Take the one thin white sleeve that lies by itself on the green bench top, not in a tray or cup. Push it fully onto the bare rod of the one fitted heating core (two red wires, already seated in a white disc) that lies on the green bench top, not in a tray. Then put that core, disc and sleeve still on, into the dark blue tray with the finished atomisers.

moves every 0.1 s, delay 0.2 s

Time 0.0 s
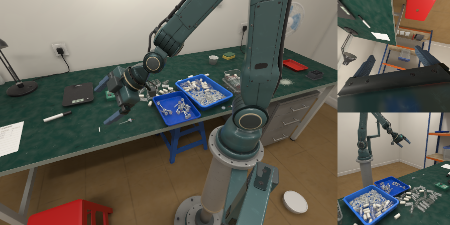C542 R448584352423564497538542418110

hold
R496505504503497497500
R490514511509492493460
R482525521515486487460
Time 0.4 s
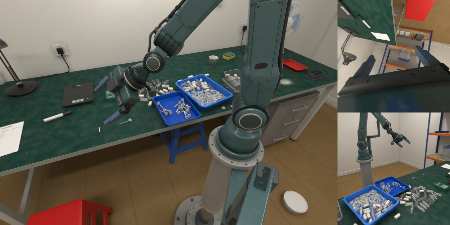C542 R448584353424565497540543419110

R475533529521481482460
R471538534524478479500
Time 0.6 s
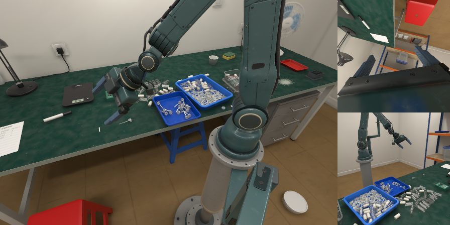C542 R445589356429571497549546426110

R470539536525477479500
R471539537526477479460
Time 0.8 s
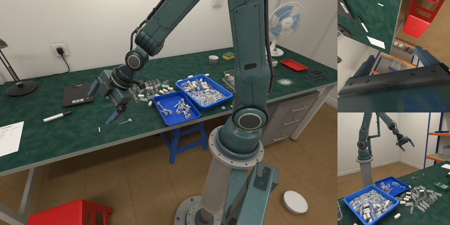C542 R439596363441580500566549443093

R471538537526477479460
R470538537526477478460
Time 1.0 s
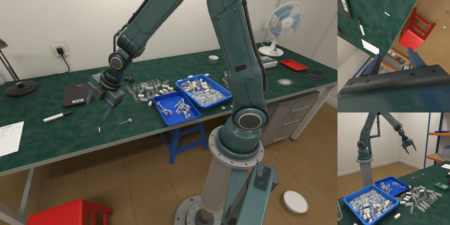C542 R433604370452588505580546463070

R470539538526477478460
R471541537525478479460
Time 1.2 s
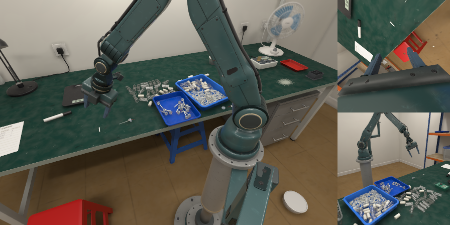C542 R427611377464592515591538484063

R473544535525478480475
R478548528522481483500
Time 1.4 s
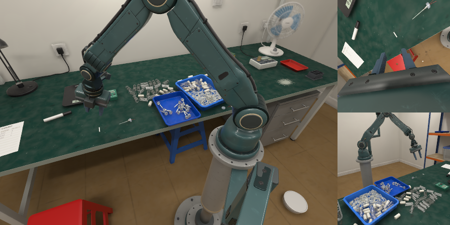C542 R422619385475593526597525504024

R486551518516485487500
R494545509510491492500
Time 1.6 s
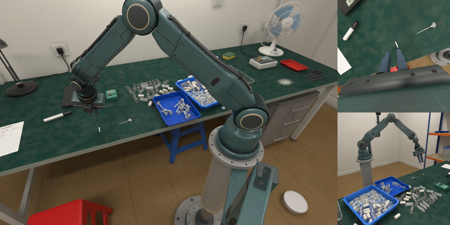C542 R417629391483591537597510520017

R498532503506495496500
R500518501504497499500
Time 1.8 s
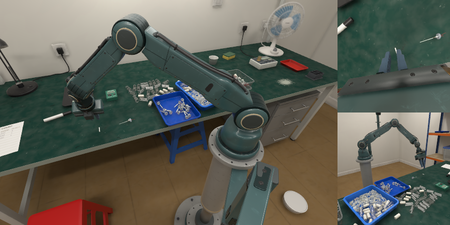C542 R416638393486590542596502527017

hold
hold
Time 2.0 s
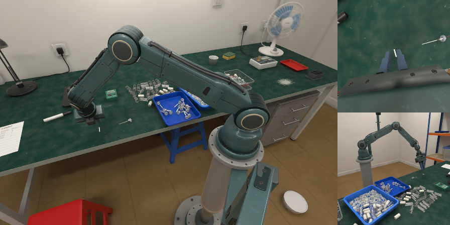C542 R415642393486588545596500529017

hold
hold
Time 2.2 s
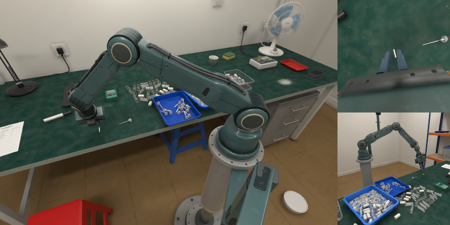C542 R415643393486588545595500530017

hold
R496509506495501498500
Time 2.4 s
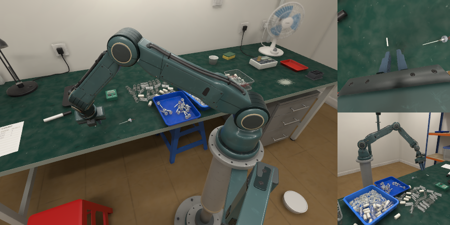C542 R415643393486588545595500530017

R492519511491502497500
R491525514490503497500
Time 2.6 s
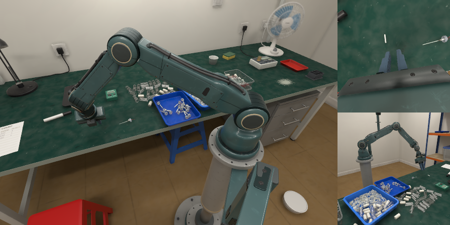C542 R415643393486589543596500530017

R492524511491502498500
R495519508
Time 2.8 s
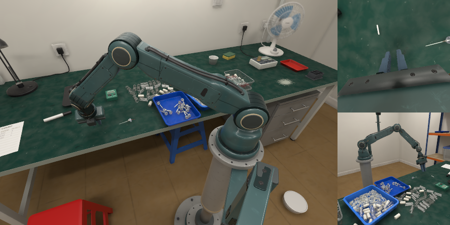C542 R413648396489592537596500528017

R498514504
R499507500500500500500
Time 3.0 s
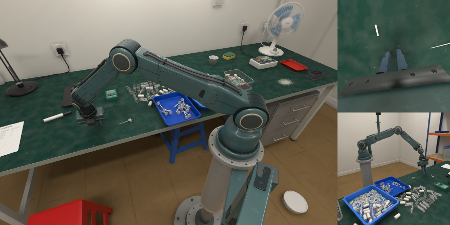C542 R412653398491594533596500527017

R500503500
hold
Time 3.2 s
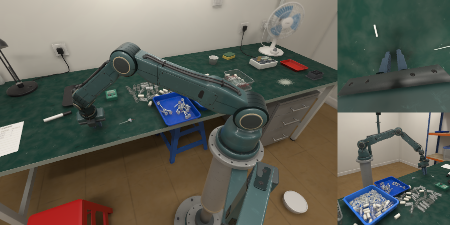C542 R412654398491594533596500527017

hold
R500497500
R499490500
R497480503501501500500
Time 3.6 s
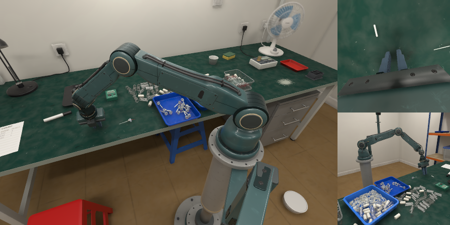C542 R412654398491594533596500527017

R494475507502501501500
R488477514504501501500
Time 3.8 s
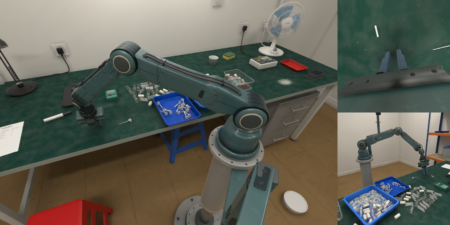C542 R412650399491594533596500526017

R482483520506501501500
R477488525507501502500
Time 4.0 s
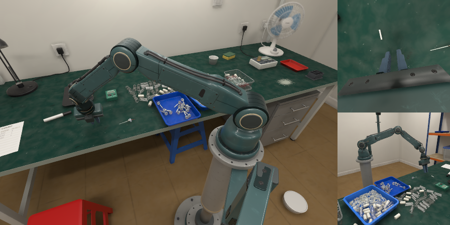C542 R410645401490593536597500526017

R475491527507502502500
R481497522506502502500
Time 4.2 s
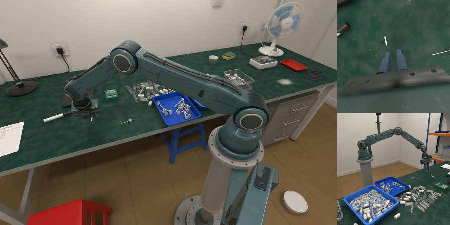C542 R405643406490591540597500525017

R489503513504501501500
R495504505
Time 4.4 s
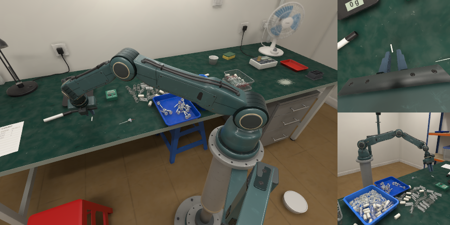C542 R401642411489589544597500523017

hold
hold
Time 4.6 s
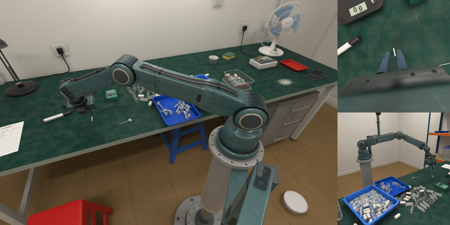C542 R400643412489589545597500523017

hold
R499510502495500499500
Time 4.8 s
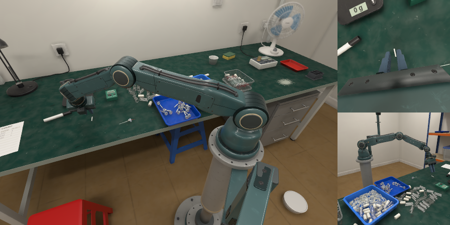C542 R400643412489589545597500523017

R499520504491500498500
R500526506490500497500
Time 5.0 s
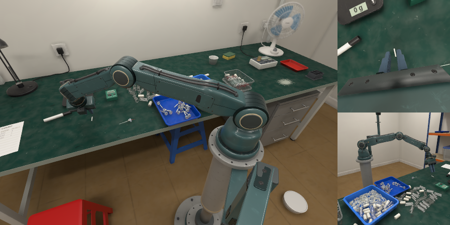C542 R399643412489589544597500523017

R500523504492499498500
R499517503
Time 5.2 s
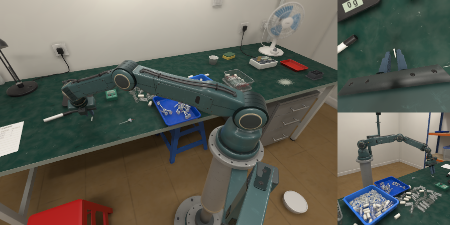C542 R399649413491592537597500523017

R499511502498500500500
R499506500
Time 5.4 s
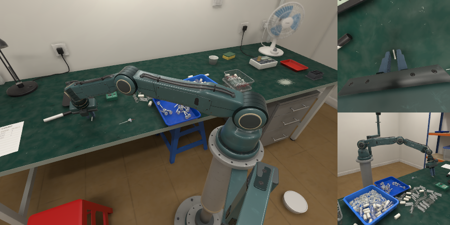C542 R399652414492594533597500524017

hold
hold
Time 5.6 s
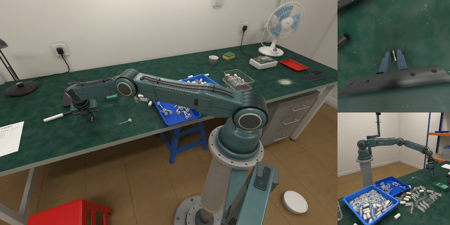C542 R399654414492594533597500524017

hold
R500500500500500500483
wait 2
